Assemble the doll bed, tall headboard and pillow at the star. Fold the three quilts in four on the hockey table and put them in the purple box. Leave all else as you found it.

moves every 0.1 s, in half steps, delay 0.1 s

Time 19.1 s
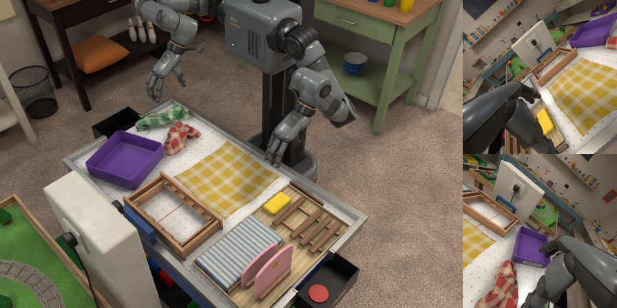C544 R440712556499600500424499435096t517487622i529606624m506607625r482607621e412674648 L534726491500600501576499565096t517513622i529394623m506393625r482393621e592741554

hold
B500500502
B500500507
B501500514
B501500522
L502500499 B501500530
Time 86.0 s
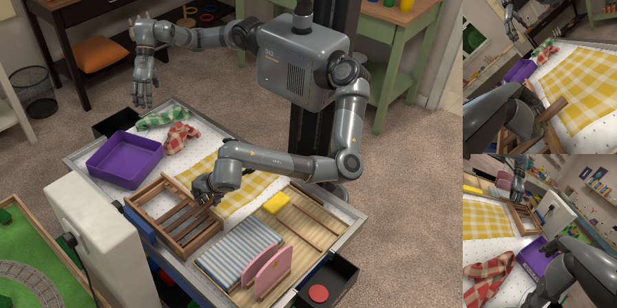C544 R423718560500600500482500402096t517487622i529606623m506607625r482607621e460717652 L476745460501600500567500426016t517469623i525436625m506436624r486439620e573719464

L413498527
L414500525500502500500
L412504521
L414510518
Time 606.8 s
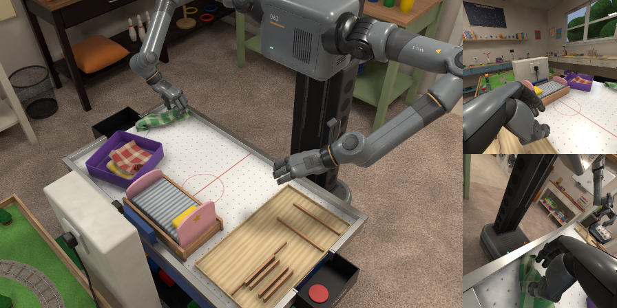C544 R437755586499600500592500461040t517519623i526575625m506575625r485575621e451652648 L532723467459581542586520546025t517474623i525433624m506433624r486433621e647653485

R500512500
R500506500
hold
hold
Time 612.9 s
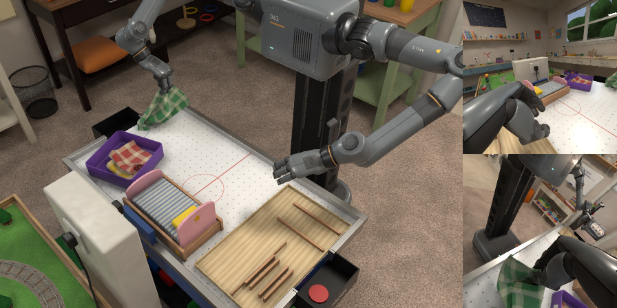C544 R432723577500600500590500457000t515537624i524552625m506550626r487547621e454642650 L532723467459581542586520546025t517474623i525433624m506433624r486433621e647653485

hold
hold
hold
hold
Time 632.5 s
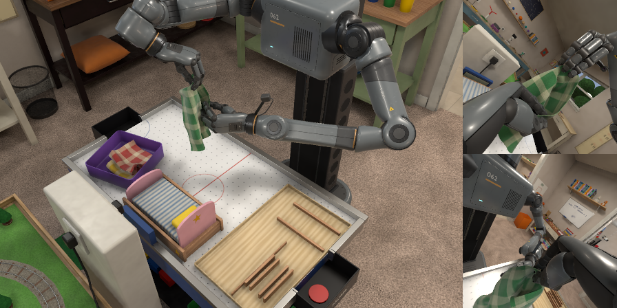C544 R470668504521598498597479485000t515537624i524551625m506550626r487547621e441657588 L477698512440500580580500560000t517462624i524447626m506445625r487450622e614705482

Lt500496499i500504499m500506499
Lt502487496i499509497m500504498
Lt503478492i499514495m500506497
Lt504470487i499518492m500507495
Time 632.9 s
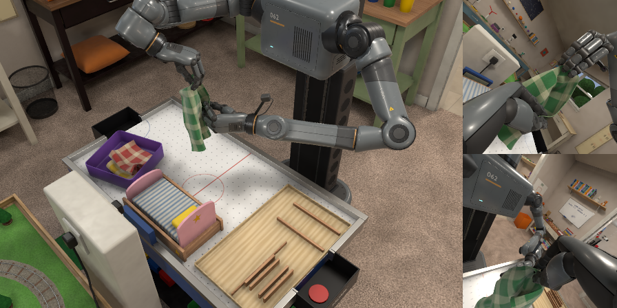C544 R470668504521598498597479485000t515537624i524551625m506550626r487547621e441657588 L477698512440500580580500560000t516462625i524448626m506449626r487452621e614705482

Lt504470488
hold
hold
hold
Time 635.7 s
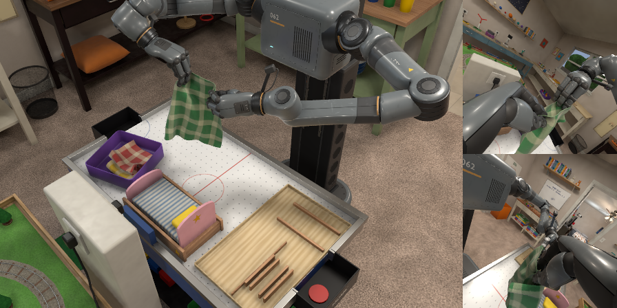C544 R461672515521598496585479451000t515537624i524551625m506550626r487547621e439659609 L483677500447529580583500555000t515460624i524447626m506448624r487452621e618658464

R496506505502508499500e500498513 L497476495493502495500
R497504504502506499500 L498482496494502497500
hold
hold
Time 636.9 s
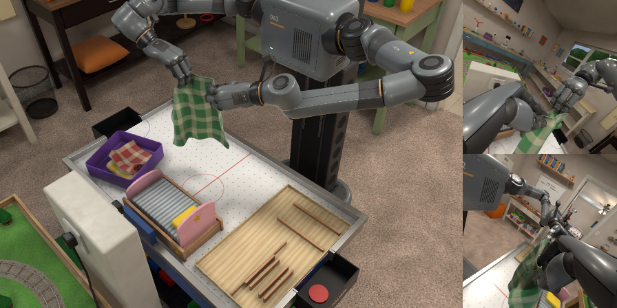C544 R459674517522597497581480445018t517530623i525564626m506565625r486563621e439658613 L483672499450537578584501554000t515460624i524447626m506449624r487452621e616646464

Rt500496500i500504499m500503499
hold
Rr500502500
hold
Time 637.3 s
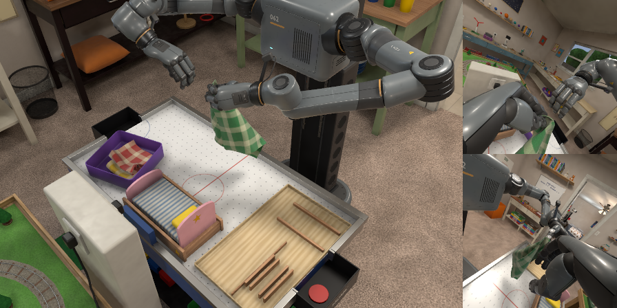C544 R459674517522597497581480445031t517523624i526571625m506571624r485569621e439658613 L483672499450537578584501554000t515460624i524447626m506449624r487452621e616646464

hold
hold
hold
hold
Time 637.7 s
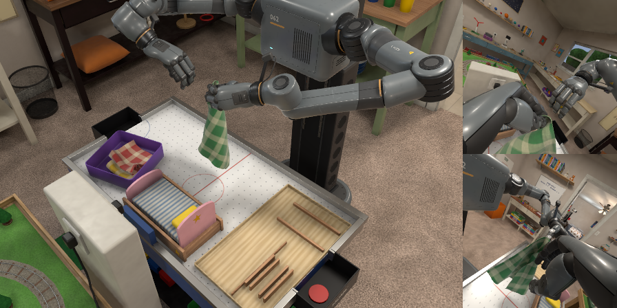C544 R459674517522597497581480445031t517523624i526571625m506571624r485570621e439658613 L483672499450537578584501554000t515460624i524447626m506448624r487452621e616646464

L500498500
hold
Le503490501
hold
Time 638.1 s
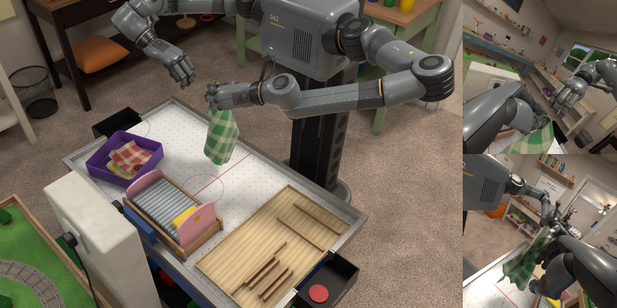C544 R459674517522597497581480445031t517523624i526571625m506571624r485570621e439657613 L483672499450537578584501554000t515460624i524447626m506449624r487452621e616645465

hold
L500500500500498500500
hold
R500500500
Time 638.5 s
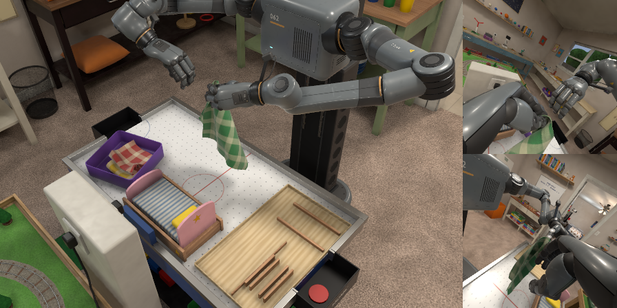C544 R459674517522597497581480445031t517523624i526571625m506571624r485570621e439657613 L483672499449537578584501554000t515460624i524447626m506449624r487452621e616645465

hold
hold
Le503496501
Le505498502
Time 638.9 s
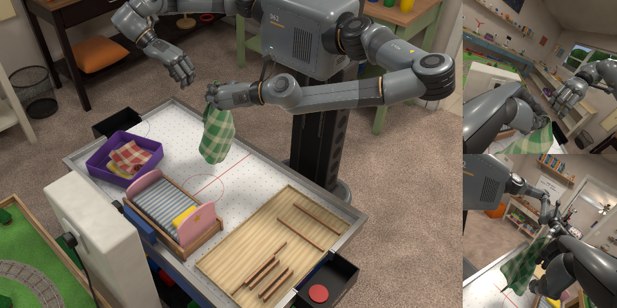C544 R459674517522597497581480445031t517523624i526571625m506571624r485570621e439657613 L483672499449537578584501555000t515460624i524447626m506449624r487452621e616645465

Le511532499
Le510550497
Le508550498
Le505546497
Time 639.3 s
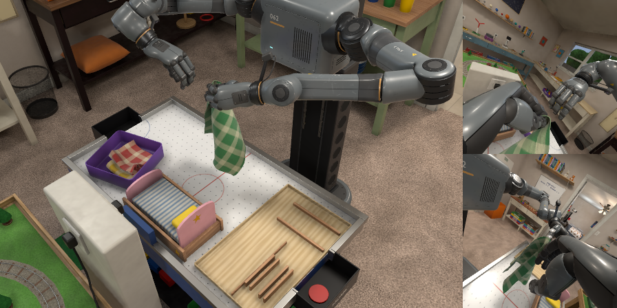C544 R459674517522597497581479445031t517523624i526571625m506571624r485570621e439657613 L483672499449536578584501554000t515460624i524447626m506449624r487452621e618650464

L500500500e500548500
Le496556502
Le497566504
Le492568506
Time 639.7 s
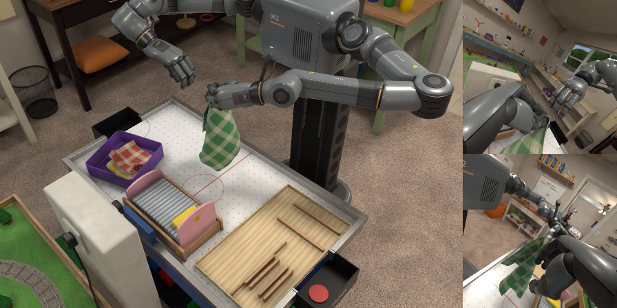C544 R459674517522597497581480445031t517523624i526571625m506571624r485570621e439657613 L483672499449537578584501554000t515460624i524447626m506449624r487452621e618664465

L500500500e491574509
Le485582515
Le481586519
Le475588526
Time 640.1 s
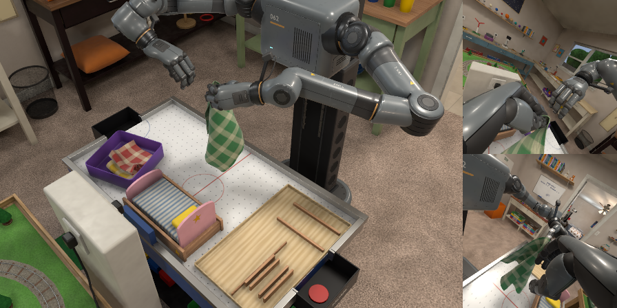C544 R459674517522597497581480445031t517523624i526571625m506571624r485570621e439657613 L483672499449536578584501554000t515460624i524447626m506449624r487452621e615681468

Le469590532
Le467584535
R497502504502502499500 L500498500e472550524
R495504507504506495500 L500496500497500499500e488514506
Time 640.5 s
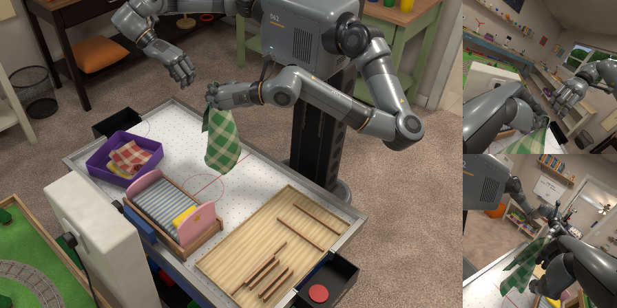C544 R459674517522597497581480445031t517523624i526571625m506571624r485570621e439657613 L483672499449536578584500554000t515460624i524447626m506449624r487452621e611696473

R493506513507510492500 L500494500496500497500
R492508515508514489500 L500492500494500497500
R489512517511516487500 L499492498493500495500
R486516521512520485500 L499490498492500493500
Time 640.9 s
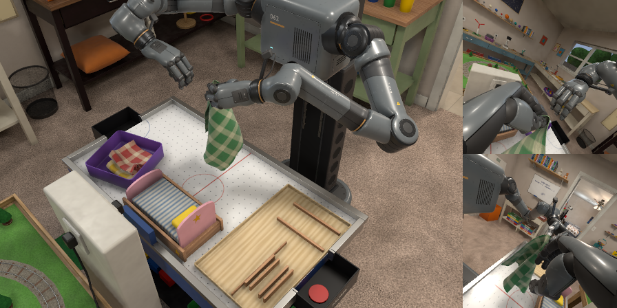C544 R458675519527596499576478439031t517523624i526571625m506571624r485570621e439658616 L483671498450539577584501554000t515460624i524447626m506449624r487452621e609697473

R485516524514522484500 L499490498492498493500
R485516524514522484500 L501490497491498496500
R487516523514520484500 L501490497491500496500
R488516520512520485500 L501490497490500494500
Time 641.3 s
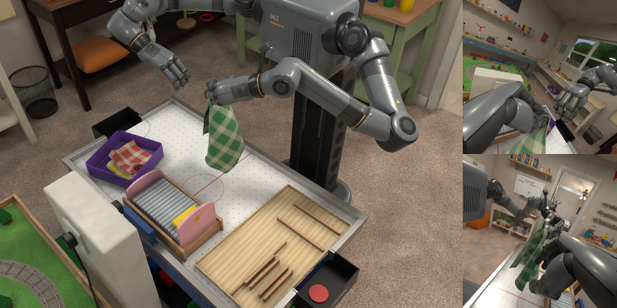C544 R455679525540592504561477424031t517523624i526571625m506571624r485571621e440658624 L483669498451547574583500555000t515460624i524447626m506449624r487452621e607692470

R489518517514522484500 L501490497492500493500
R489518517514522484500 L501490497493500495500
R491518518513520482500 L498490496491498496500
R492520515513520482500 L498490496490498494500
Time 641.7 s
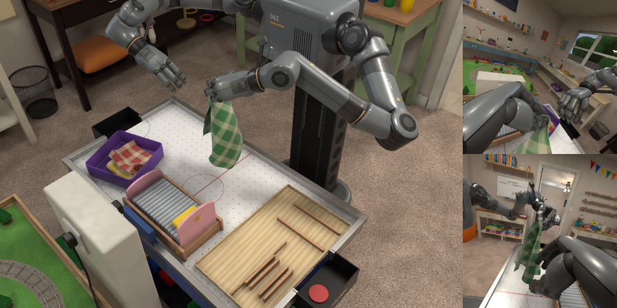C544 R453682528550586506547478415031t517523624i526571625m506571624r485571621e442658628 L483668497453553571583500555000t515460624i524447626m506449624r487452621e605689468

R491520514514522484500 L499490498492500493500
R493520513514522484500 L501490497492500493500
R495520512514522484500 L500492496491500496500
R498520510512520485500 L500492496491498496500
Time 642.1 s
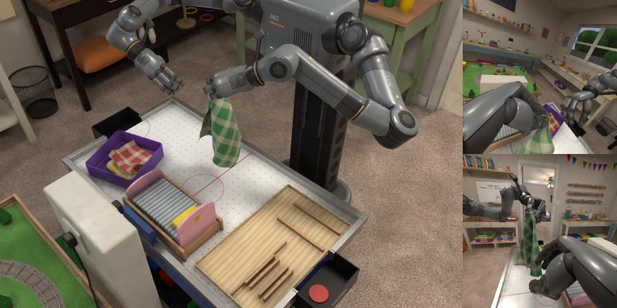C544 R452686531562578505530483406031t517523624i526571625m506571624r485570621e443657633 L483666496456560567583499556000t515460624i524447626m506449624r487452621e603685466

R499520507512520485500 L500492496490498494500
R499522507511522483500 L499492498490498494500
R498522505506522481500 L499492498489498497500
R501522506500520478500 L499492498488496499500
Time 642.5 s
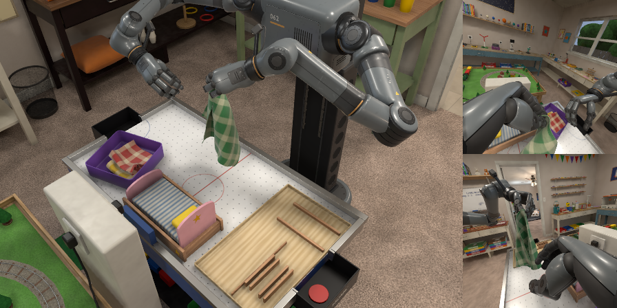C544 R452691533572570502513489401031t517523624i526571625m506571624r485571621e445657638 L483665495457566562582500557000t515460624i524447626m506449624r487452621e601681464

R501524506497520477500 L502492499488496502500
R500526504497520477500 L501492497488496502500
R502524504497520477500e513524520 L501492497487496500500
R502524504497520477500e515534524 L499494498487496500500
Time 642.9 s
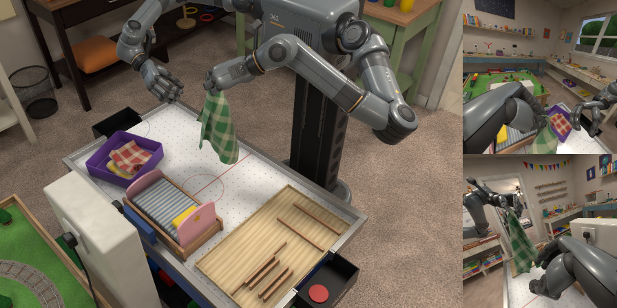C544 R452695533582557490496487401031t517523624i526571625m506571624r485571621e447658642 L483663495456571555581506559000t515460624i524447626m506449624r487452621e601679463

R503526505497518477500e516536526 L499494498488496502500
R503526505496518479500e516532523 L499492498488496502500
R504526503496520479500e520536526 L501492497487496500500
R505526502497520477500e520538521 L501494497485496501500
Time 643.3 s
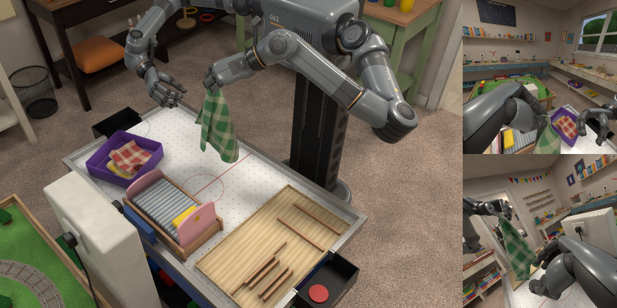C544 R453701534588540474478487403031t517523624i526571625m506571624r485571621e451667648 L483661494453576545579513560000t515460624i524447626m506449624r487452621e600675462

R506530503497520477500e524548521 L501496497485496501500
R505528502497520477500e527548522 L499494498487496500500
R507528501497520477500e528548519 L499494498488494502500
R508528498497520477500e530548518 L499494498488494502500
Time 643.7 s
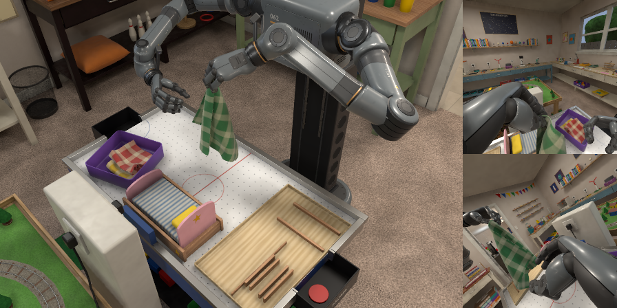C544 R454706534589526462463490407031t517523624i526571625m506571624r485571621e455675652 L483661493452580536577519561000t515460624i524447626m506449624r487452621e599674461

R510530497497520477500e535554516 L501494497487496500500
R510530497495520478500e539556514 L501494497487496500500
R510526497497518481500e538550512 L499496498489496501500
R507520496499514485500e536546508 L499498498491498500500
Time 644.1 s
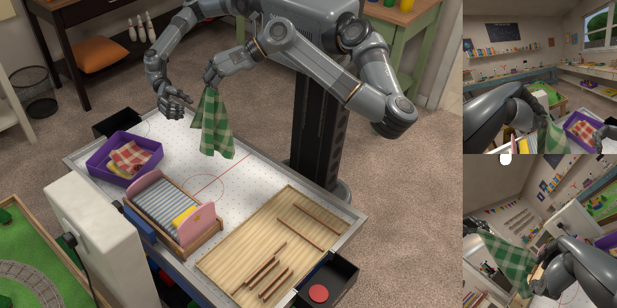C544 R456712533585510449449495414031t517523624i526571625m506571624r485571621e463686656 L483660492450583526575525562000t515460624i524447626m506449624r487452621e598672461

R507516496498510488500e530536505 L499498498492498502500m500507497
R505512497497508490500e522524502 L500498500494498501500
R504506498e512514501
hold
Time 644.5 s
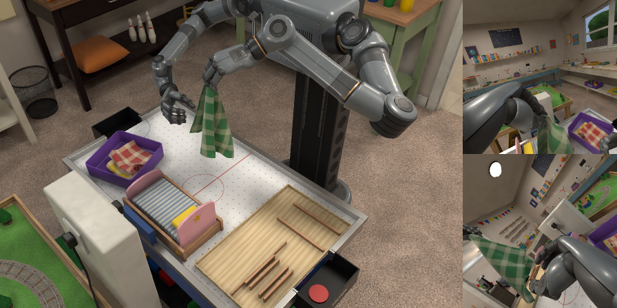C544 R457715532581500441441500419031t517523624i526571625m506571624r485571621e470694657 L482659491450584520573529561000t515460624i524447626m506449624r487452621e597670461

L500500500
R500500500
hold
hold
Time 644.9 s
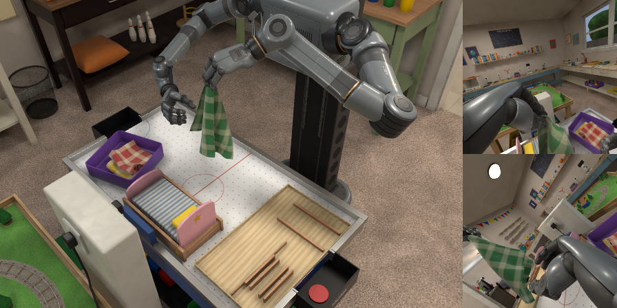C544 R457715532581500441441500419031t517523624i526571625m506571624r485571621e470694657 L482659491450584520573529561000t515460624i524447626m506449624r487452621e597671461

hold
hold
hold
hold
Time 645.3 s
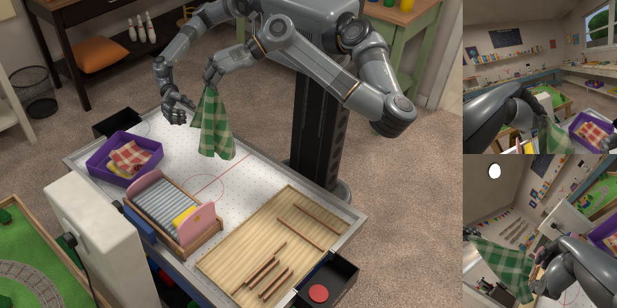C544 R457715532581500441441500419031t517523624i526571625m506571624r485571621e470694657 L482659491450584520573529561000t515460624i524447626m506449624r487452621e597671461

hold
hold
hold
hold
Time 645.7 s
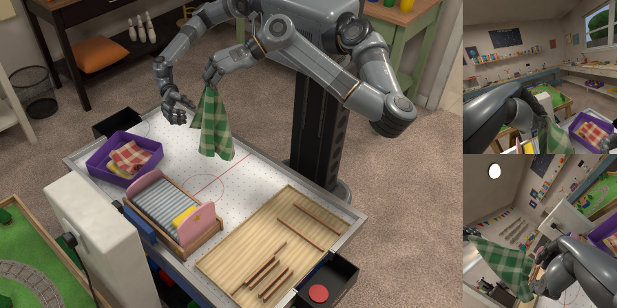C544 R457715532581500441441500419031t517523624i526571625m506571624r485571621e470694657 L482659491450584520573529561000t515460624i524447626m506449624r487452621e597671461

hold
hold
hold
hold
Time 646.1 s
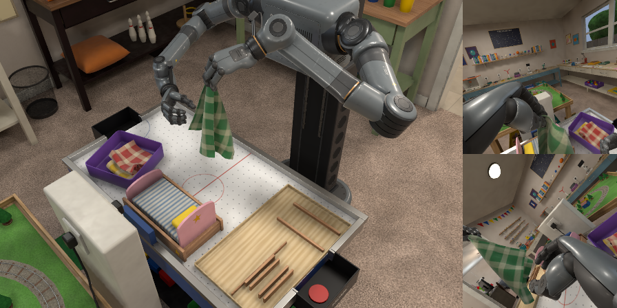C544 R457715532581500441441500419031t517523624i526571625m506571624r485571621e470694657 L482659491450584520573529561000t515460624i524447626m506449624r487452621e597671461

hold
hold
hold
hold
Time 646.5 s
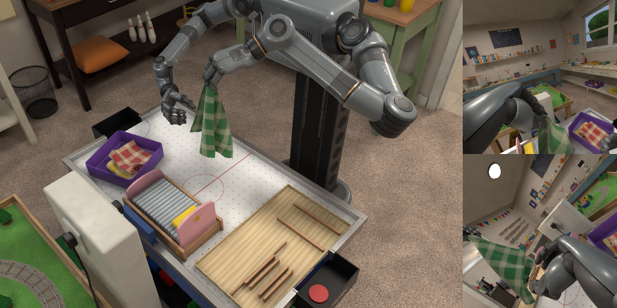C544 R457715532581500441441500419031t517523624i526571625m506571624r485571621e470694657 L482659491450584520573529561000t515460624i524447626m506449624r487452621e597671461

Rt500499500i500501500m500501500r500501500 L500500500500504500500
R501498497t500497500i500503500m500503500r500503500e504508498 L500500500500506500500
R503496494500498500500e506514495 L499500498500510500500
R503496494t500498500e503512494 L501500497500514500500
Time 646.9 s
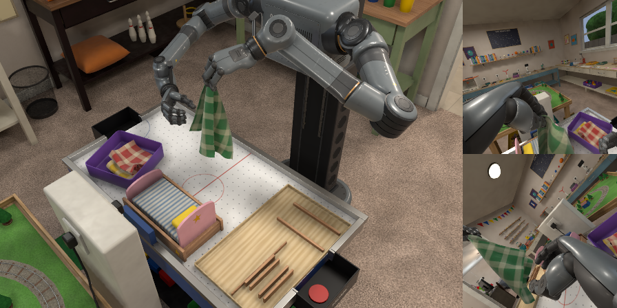C544 R457715531581500441441500419033t517522624i526572625m506572624r485572621e470695657 L482659491450584521575529560000t515460624i524447626m506449624r487452621e597671461

R503494492500498500500e501510493 L501500497500518500500
R503494489500496500500e500510491 L501500497500520500500
R505494488500496500500e502512490 L499500498500522500500
R503496489500496500500e502512490 L499500498500524500500
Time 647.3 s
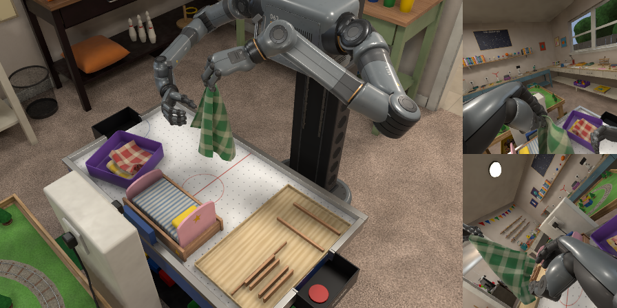C544 R458714530582500443443500418037t517520624i526573625m506574624r485573621e470698655 L482659491453584528582529550000t515460624i524447626m506449624r487452621e600671461

R504494491e500510491 L499500498500522500500
R504494491500496500500e500510491 L499498498501522502500
R506494490e502512490 L499498498500522500500
R503494489500498500500e502510490 L499500498500522500500
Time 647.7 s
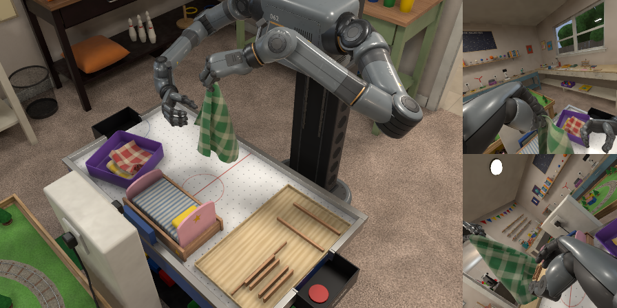C544 R459713528584500446446500416037t517520624i526574625m506574624r485573621e471700653 L482659491458584535589529535000t515460624i524447626m506448625r487452621e601672461

R503494489500496500500e497506490 L497500499500524500500
R503494489e493502490 L499500498500524500500
R503494489500496500500e491500491 L499498498500522500500
R503494489500496500500e491500491 L499500498500522500500
